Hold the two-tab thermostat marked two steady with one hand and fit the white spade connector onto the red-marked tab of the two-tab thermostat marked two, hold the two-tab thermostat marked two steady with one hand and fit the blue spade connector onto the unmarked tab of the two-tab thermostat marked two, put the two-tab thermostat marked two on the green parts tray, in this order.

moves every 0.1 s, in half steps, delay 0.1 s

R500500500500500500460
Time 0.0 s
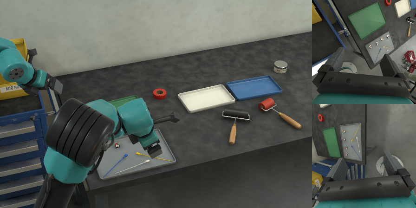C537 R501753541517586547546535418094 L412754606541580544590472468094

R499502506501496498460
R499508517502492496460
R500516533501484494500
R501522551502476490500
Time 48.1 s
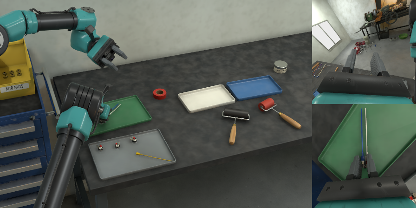C537 R453815645515584553595503469017 L476721602569503428439555443040

R500510500
R500508500
R500500500
hold
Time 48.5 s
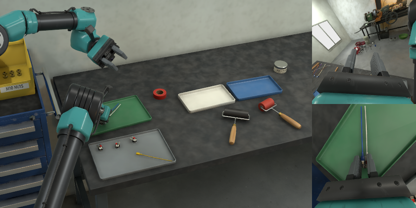C537 R453816645515584553595503469017 L476721602569503428439555443040

hold
hold
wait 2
R500500500500500500521
hold
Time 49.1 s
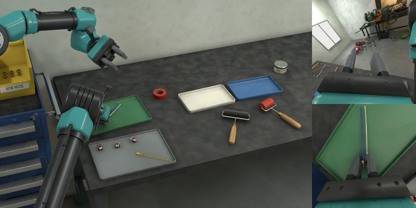C537 R453816645515584553595503468017 L476721602569503428439555443040

hold
hold
hold
hold
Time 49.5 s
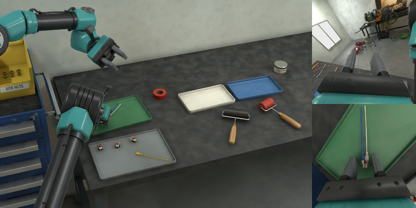C537 R453816645515584553595503468038 L476721602569503428439555443040

hold
R500494500
R501488498
R500478496
R497466492
R496452485
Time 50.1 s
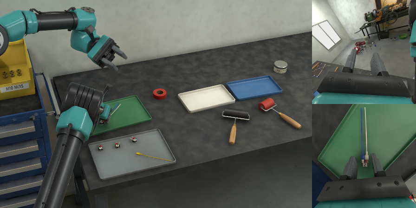C537 R453812644515584553595503468038 L476721602569503428439555443040

R495442478
R493434473
R490430469
R493444473
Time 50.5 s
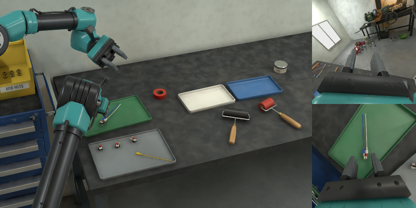C537 R452799639515584553595503469038 L476721602569503428439555443040

R496462480
R498482490
hold
hold
